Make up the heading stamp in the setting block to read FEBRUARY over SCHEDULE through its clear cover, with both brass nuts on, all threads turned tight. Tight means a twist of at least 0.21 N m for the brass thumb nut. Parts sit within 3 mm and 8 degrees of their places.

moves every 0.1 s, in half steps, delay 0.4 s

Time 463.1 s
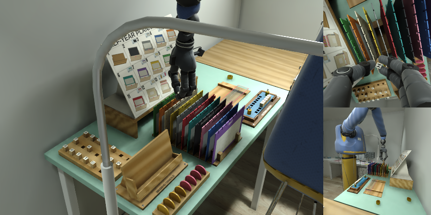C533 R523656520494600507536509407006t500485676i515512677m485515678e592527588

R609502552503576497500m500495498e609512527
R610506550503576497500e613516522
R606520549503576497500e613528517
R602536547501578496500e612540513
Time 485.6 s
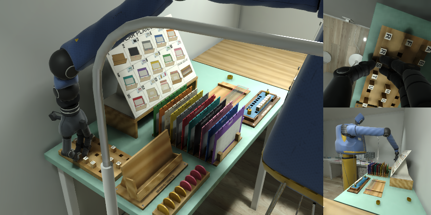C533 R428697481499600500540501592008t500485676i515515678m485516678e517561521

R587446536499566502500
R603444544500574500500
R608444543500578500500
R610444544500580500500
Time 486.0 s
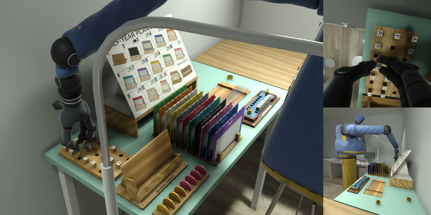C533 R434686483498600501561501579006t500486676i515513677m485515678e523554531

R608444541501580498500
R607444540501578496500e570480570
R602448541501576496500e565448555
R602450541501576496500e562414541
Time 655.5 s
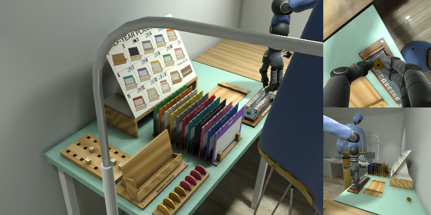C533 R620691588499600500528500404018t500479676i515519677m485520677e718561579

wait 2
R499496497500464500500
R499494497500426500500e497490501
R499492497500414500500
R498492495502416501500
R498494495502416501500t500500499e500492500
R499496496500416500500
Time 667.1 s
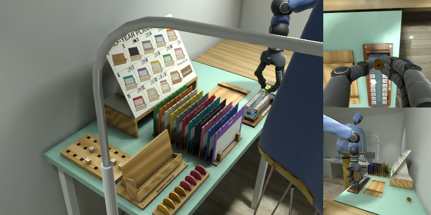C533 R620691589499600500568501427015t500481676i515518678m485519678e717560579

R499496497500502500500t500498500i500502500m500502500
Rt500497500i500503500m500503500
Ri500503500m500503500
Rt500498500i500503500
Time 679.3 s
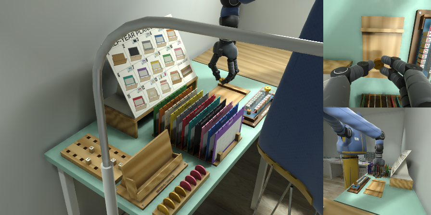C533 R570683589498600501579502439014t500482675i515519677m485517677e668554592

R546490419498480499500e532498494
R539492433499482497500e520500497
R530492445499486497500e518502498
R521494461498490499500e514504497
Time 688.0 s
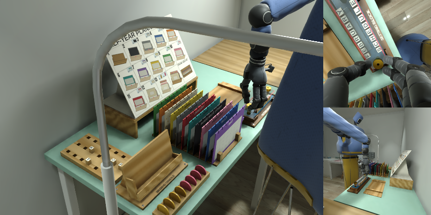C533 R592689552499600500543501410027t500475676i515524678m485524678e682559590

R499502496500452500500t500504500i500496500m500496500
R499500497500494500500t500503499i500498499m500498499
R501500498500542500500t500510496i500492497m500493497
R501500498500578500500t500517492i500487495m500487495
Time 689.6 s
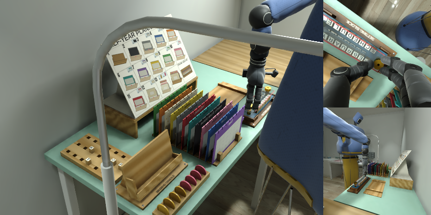C533 R592690552499600500480500402014t500481675i515518677m485518677e684563590

R500496494500592500500e513510498
R498498493500592500500
R498496493498590499500
R498496495498590499500e510510497
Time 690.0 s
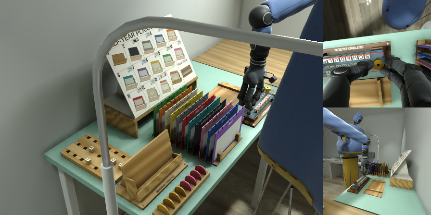C533 R593690551499600500421499439014t500481675i515518677m485517677e684564590

R498498495500592500500
R498496495500592500500e508510496
R498496495500592500500
R495498496500582500500t500513495i500491497m500491497e507508498
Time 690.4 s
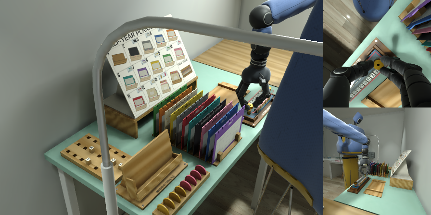C533 R593690551499600500400499505014t500481675i515518677m485518677e686567590

R497496497500548500500t500504499i500497499m500497499
R497496497500516500500t500499500i500501500m500501500
Rt500498500i500502500m500502500
Ri500502500m500502500
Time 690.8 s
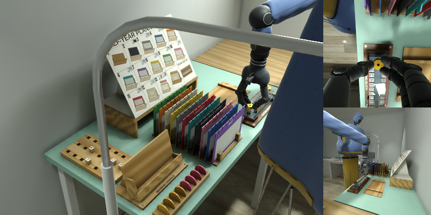C533 R593690550499600500428499569014t500481675i515518677m485518677e686569589

Ri500502500
Rt500500499
Rt500500499
Rm500501499
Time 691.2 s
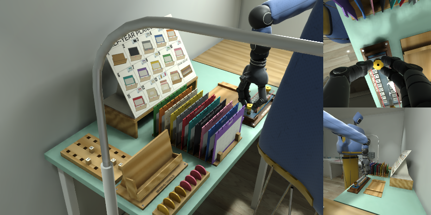C533 R592690550499600500445500584018t500479676i515519677m485519677e686569589

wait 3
R503496499500460500500
R503494499500420500500m500499501e509492499
R503492499502410501500
R501492498502410501500t500499501i500501500m500500501e504490499
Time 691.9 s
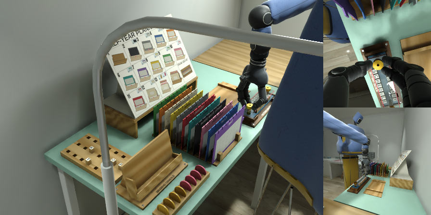C533 R592690550499600500445500583021t500478675i515521677m485521676e686569589

R501496498500410500500e500486500
R500496500500410500500
R498496499500410500500t500499500i500501500m500501500
R498496499500410500500t500499500e504496499
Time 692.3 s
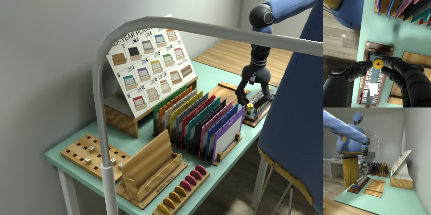C533 R593690550499600500409499541021t500478675i515522677m485521677e686568589

R498498499502408501500m500501500
R498498499502408501500m500501500e498492499
R499498497500410500500t500499501i500501501m500501501
R498496499500410500500m500501501e504488501
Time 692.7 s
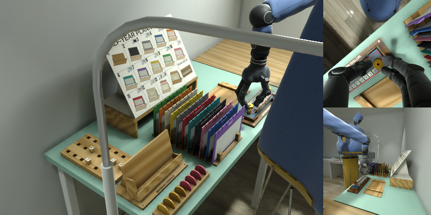C533 R593689551499600500404499472023t500477676i515522677m485522677e686565590

R498496499502410501500t500499501m500501501
R497498497502410501500m500501500
R499498497500410500500
R498498499500410500500e499486502
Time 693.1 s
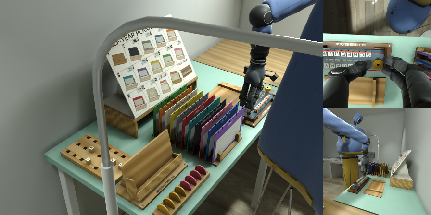C533 R593689551499600500453499412026t500475676i515523678m485523678e684563590

R497498497500408500500
R495496496502408501500
R499498497502410501500e500492500
R499498496500410500500t500505500i500495500m500496500
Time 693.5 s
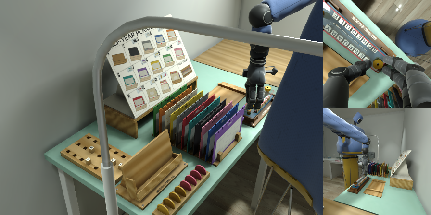C533 R592689551499600500512500401027t500475677i515524678m485524678e684562590

R498498495500410500500m500495500
R498502495500416500500t500506500i500494500m500495500
R499502496500448500500t500501500i500499500m500499500e500494500
R501502496500490500500t500508497i500495498m500496498
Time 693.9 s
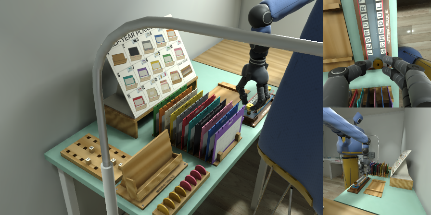C533 R592690551499600500574501433027t500475677i515524678m485524678e681559591

R501500498500538500500t500514494i500490496m500491497
R500498500500576500500t500515493i500489495m500490496
R501498498500590500500t500515494i500489496m500489496e513512498
R501498498500590500500
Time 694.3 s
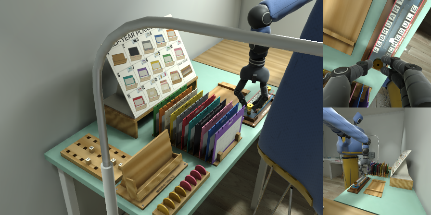C533 R592690551500600500597500475019t500478677i515519679m485520678e680558591

R501496498500592500500t500516494i500488496m500489496e514510497
R501496498500592500500m500488496
R501498496501592498500
R501498496501592498500e509512499
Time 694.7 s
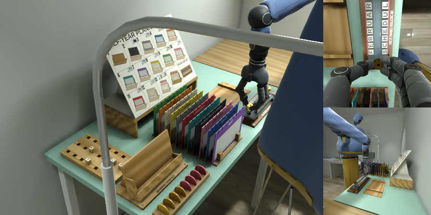C533 R592690551499600500569500427015t500481676i515517677m485519677e681559591

R501498496500590500500t500515494i500489496m500489496
R501498496500592500500e515506499
R501498496500592500500t500514494i500490496m500490496
R499496496500592500500m500490497
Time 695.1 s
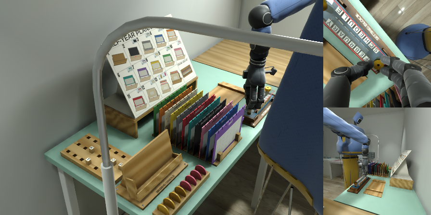C533 R592690551499600500505500400015t500481676i515517677m485518677e683562590

R499498496500590500500e511510498
R499498496498592499500
R499498496498592499500
R500498494501592498500e506508500
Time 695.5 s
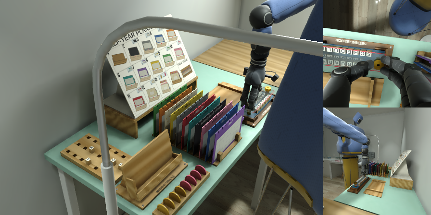C533 R593690551499600500438499421015t500481676i515517677m485519677e685564590

R499498496501592498500
R498498495500592500500
R498498495500590500500e509506499
R499498496500590500500
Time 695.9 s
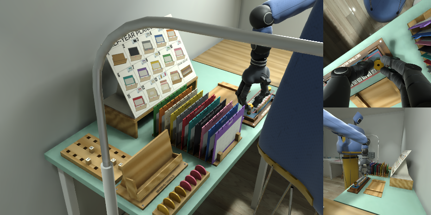C533 R593690551499600500402499480015t500481676i515518677m485519677e686566590

R498498495500592500500
R497496497498586499500t500510496i500492497m500492497
R499496497498552499500t500503499i500497499m500497499e503502497
Rt500499500i500501500m500501500
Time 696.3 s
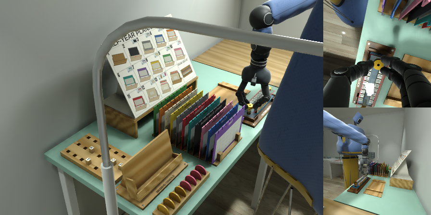C533 R593690550499600500413499549015t500481676i515518677m485519677e686568590

Rt500498500i500502500m500502500
Rt500497500i500503500m500503500
Ri500503500m500503500
hold
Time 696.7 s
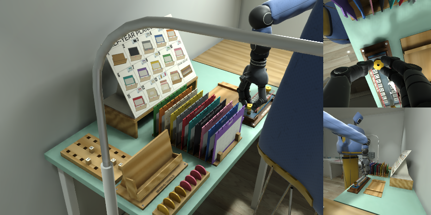C533 R593690550499600500447500585016t500480676i515518677m485519677e686569589

Ri500502500
Ri500501500
Rt500499500i500501500
Rt500498500i500501500m500501500
hold
Ri500501500
R499496497500494500500
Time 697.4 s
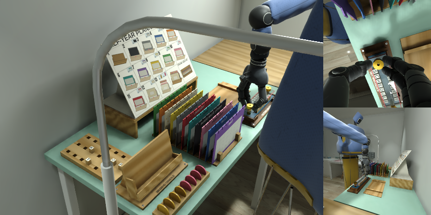C533 R593690550499600500447500585025t500475676i515523678m485523678e686569589

R499496497502462501500
R501496498502426501500
R501494498500410500500e504490499
R500494500500410500500
R500494500502410501500
R501496498500408500500e504492499
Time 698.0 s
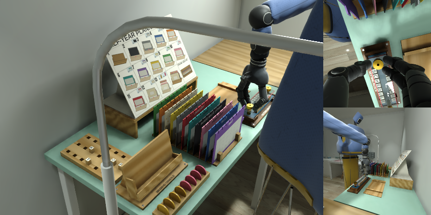C533 R593690550499600500431499572027t500475676i515523678m485524678e686569589

R500496500500408500500
R498498499500410500500e500490500
R498498499500410500500
R498496499502408501500
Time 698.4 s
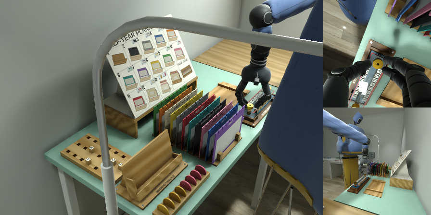C533 R593690551499600500402499519027t500475676i515523678m485524678e686567589

R498498499502408501500e504490501
R498498499500410500500
R497496497500410500500
R499496497502410501500
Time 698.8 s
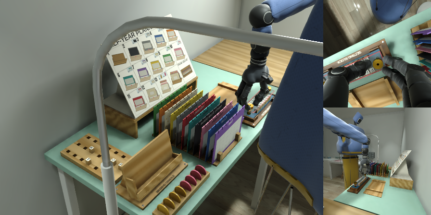C533 R593690551499600500418499443027t500475676i515523678m485524678e685565590

R498498499502410501500e499486502
R497498497500410500500
R497496497500410500500
R497496497500410500500
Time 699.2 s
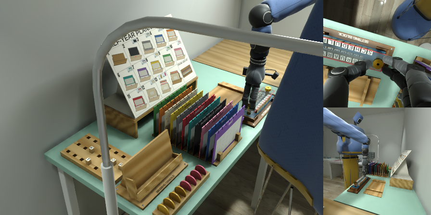C533 R592690551499600500467499406027t500475676i515523678m485524678e684563590

R499498497502410501500e497490501
R499500497502408501500t500504500i500497500m500497500
R498500495500408500500t500505500i500496500m500496500
R498500495500416500500e500494500
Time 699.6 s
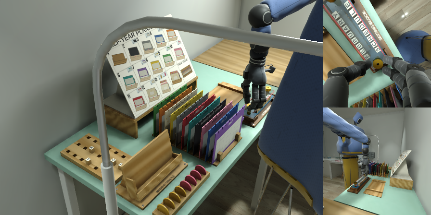C533 R592689551499600500536500407027t500475676i515523678m485524678e683561590

R499500497500448500500t500499500i500496500m500496500
R499500496500488500500t500503499i500498500m500498500
R499500497500538500500t500511496i500493498m500493498
R501500498500576500500t500519492i500487495m500487495e511510498
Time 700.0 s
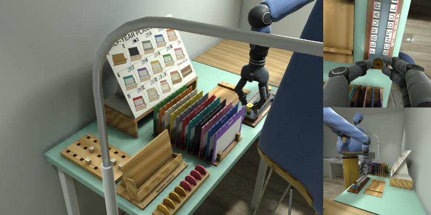C533 R592690551499600500591501459021t500478677i515521678m485521678e680558591

R501500498500590500500t500520492i500485494m500485494
R501498498500590500500i500485494m500485494
R501498498500592500500e515510499
R501498498500592500500i500486495
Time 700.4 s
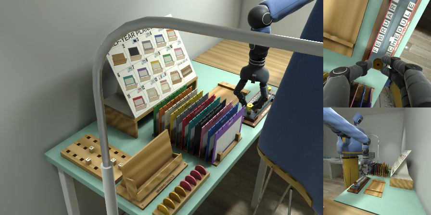C533 R592690551499600500592501462018t500479676i515519678m485520678e681559591

R501498498500590500500
R501498496501592498500e511512500
R501498496501592498500
R501498496500592500500e513506498
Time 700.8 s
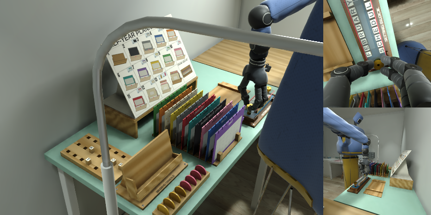C533 R592691551499600500546500411015t500481675i515518677m485518677e682561590

R501498496500592500500
R499498496500590500500t500517493i500487495m500487495
R499498496500590500500e510510497
R499498496498590499500
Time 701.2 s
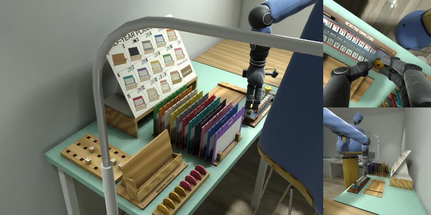C533 R593691551499600500468500405015t500481676i515518677m485518677e684563590

R499498496498590499500
R500498494500592500500e510510497
R498498495501592498500
R498496495501592498500
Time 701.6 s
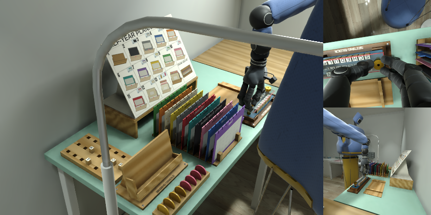C533 R593690551499600500414499448015t500481676i515518677m485518677e685566590

R498498495500590500500e511510498
R498498495500590500500
R498498495500592500500
R497498497500586500500t500513495i500490497m500490497e511510498
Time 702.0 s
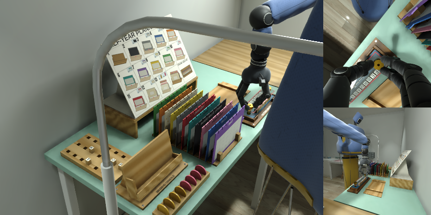C533 R593691551499600500400499508015t500481676i515518677m485518677e685567590

R499498497500552500500t500504499i500497499m500497499
R499496497t500499500i500501500m500501500
R499496497500502500500t500498500i500502500m500502500
Rt500497500i500503500m500503500
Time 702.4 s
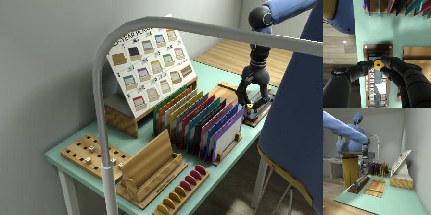C533 R593691550499600500436499577015t500481676i515518677m485518677e686570589

hold
hold
hold
Rt500499500i500501500
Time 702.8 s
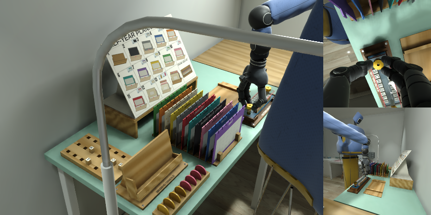C533 R592690550499600500448500585020t500478676i515520677m485521677e686570589

Rt500498500i500502500m500501500
hold
Rm500502500
hold
R501498498500494500500
R501496498500462500500
R501496498502426501500e504492499
R501494498502410501500
R501494498500410500500e503490499
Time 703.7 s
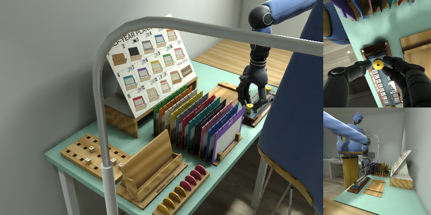C533 R592690550499600500448500585026t500475676i515523678m485524677e686570589

R500494500500410500500
R500496500500410500500e506490500
R501498498500410500500
R498498499502410501500
